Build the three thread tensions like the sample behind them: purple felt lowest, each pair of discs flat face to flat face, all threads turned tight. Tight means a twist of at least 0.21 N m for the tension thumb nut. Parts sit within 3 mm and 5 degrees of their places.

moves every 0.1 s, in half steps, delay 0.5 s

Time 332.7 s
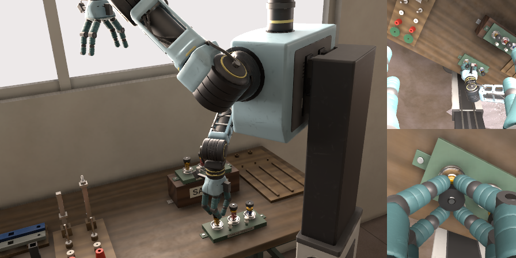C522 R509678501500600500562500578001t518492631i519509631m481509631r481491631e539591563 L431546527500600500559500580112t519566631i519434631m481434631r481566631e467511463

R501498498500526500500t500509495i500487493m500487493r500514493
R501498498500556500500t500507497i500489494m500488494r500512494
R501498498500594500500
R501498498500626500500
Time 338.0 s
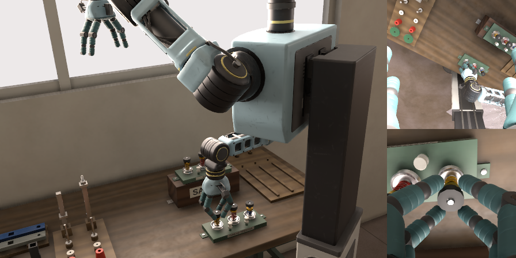C522 R509678501499600501409500458013t519485631i519515631m481515631r481486631e572619544 L431546527500600500559500580112t519566631i519434631m481434631r481566631e467511463

R502498501500338500500
R503498499501338498500
R503498499501338498500
R503500499501340498500
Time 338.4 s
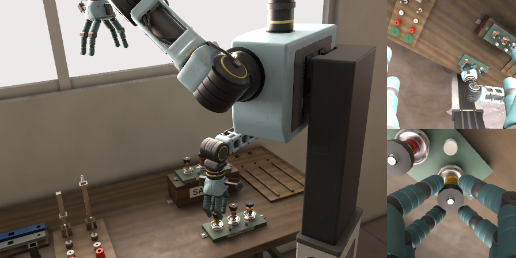C522 R509678501500600500473500404013t519485631i519515631m481515631r481486631e564614552 L431546527500600500559500580112t519566631i519434631m481434631r481566631e467511463

R502500501500340500500
R502500501500340500500
R500498500500340500500
R503498499501338498500
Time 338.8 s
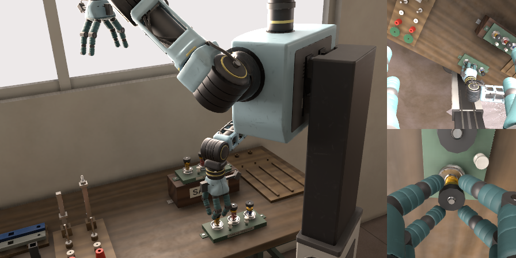C522 R509678501499600500556500417013t519485631i519515631m481515631r481486631e557608559 L431546528500600500559500580112t519566631i519434631m481434631r481566631e467511463

R502498501501342498500t500504500i500495500m500495500r500506500
R503500499500360500500
R502500501500386500500t500504500i500495500
R503500499500426500500t500505500i500495500m500495500r500503500
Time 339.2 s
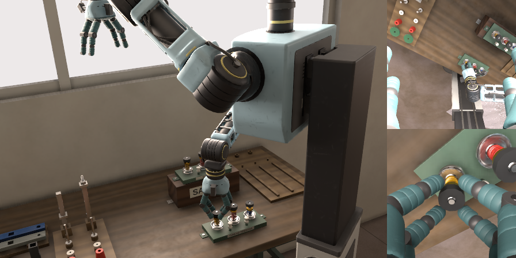C522 R509678501500600500599500488013t519485631i519515631m481515631r481486631e549601562 L431546527500600500559500580112t519566631i519434631m481434631r481566631e467511463

R502498501500460500500i500495500m500495500r500500499
Rt500505500i500495500r500499500
Rt500501499i500498499m500499499r500503499
Rt500505497i500491495m500492496r500511496
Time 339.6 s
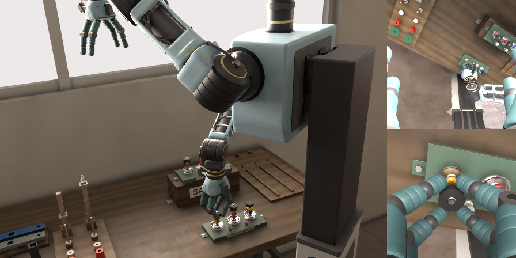C522 R509678501500600500577500564006t519489631i519511631m481511631r481490631e541593563 L431546527500600500559500580112t519566631i519434631m481434631r481566631e467511463

R501500498t500510495i500484491m500484492r500519492
R501500498500504500500t500513494i500480489m500481490r500521489
R501498498500526500500i500481490r500519490
R500498500500554500500i500483491
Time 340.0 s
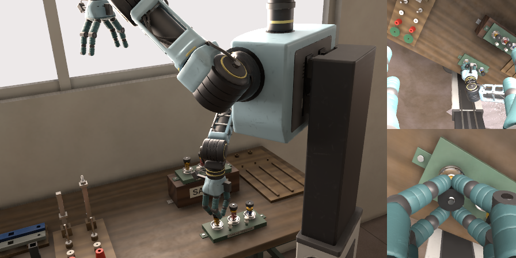C522 R509678501500600500559500581000t519493631i519507632m481507631r481490631e538591564 L431546527500600500559500580112t519566631i519434631m481434631r481566631e467511463

R501498498500592500500t499506497i500487493m500488494r500513493
R501498498500624500500t499504498i500489494m500491495r500510495
R501498498500644500500t499505498m500490495r500511495
R501498498500654500500t499506497i500487493m500488493r500513493
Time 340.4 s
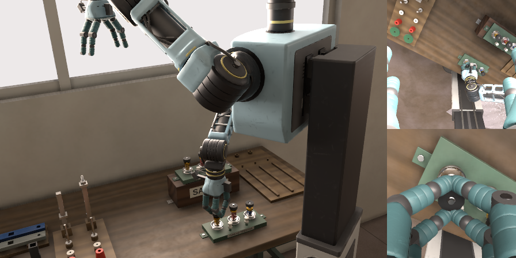C522 R509679501500600500560500580000t519497629i519503629m481503629r481497629e538591563 L431546527500600500559500580112t519566631i519434631m481434631r481566631e467511463

R500498500500658500500t499508496i500485492m500486492r500514492
R500498500500658500500i500484491m500485491r500515491
R500498500500658500500
R501498498502658501500
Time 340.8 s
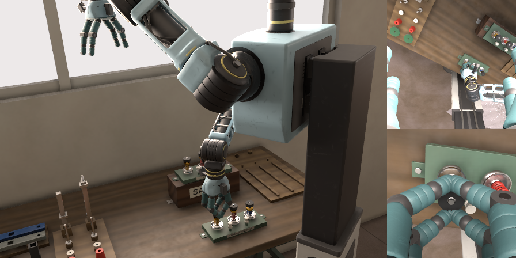C522 R509679501500600500590500543000t519497629i519503630m481503629r481497629e541594563 L431546528500600500559500580112t519566631i519434631m481434631r481566631e467511463

R501498498502660501500
R501498498500660500500
R501498498500660500500
R501498498500658500500
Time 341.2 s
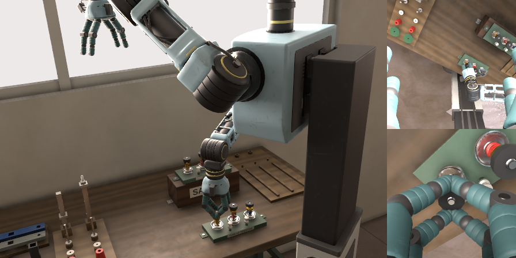C522 R509679501500600499592500462000t519497629i519503630m481504629r481498629e549601562 L431546528500600500559500580112t519566631i519434631m481434631r481566631e467511463

R501498498500658500500
R501498498500658500500
R503498499500660500500
R503498499502660501500t499510495m500485492
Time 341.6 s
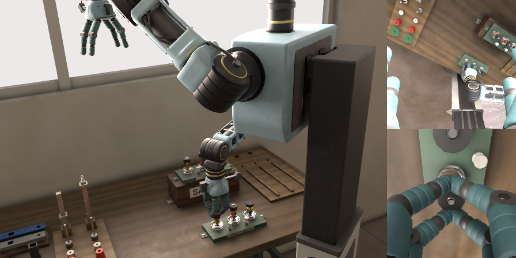C522 R509679501500600500532500405000t519497629i519503630m481504629r481498629e557608558 L431546528500600500559500580112t519566631i519434631m481434631r481566631e467511463

R503498499502660501500e544526448
R503498499502656501500
R503498499500638500500
R503498499500616500500
